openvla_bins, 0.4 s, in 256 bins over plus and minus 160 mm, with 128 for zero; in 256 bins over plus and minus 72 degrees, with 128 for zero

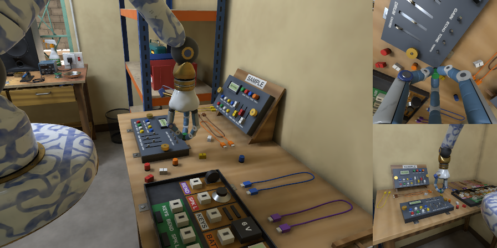R -7 32 745, -1 90 44, 94 -14 32, 10, tips 0 -11 146, 11 7 146, -12 8 146. Base. Camera 426, 1 -90 -43

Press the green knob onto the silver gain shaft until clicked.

95 98 187 128 106 117 47 128 128 128 128 128 128 128 128 128 128 128 128
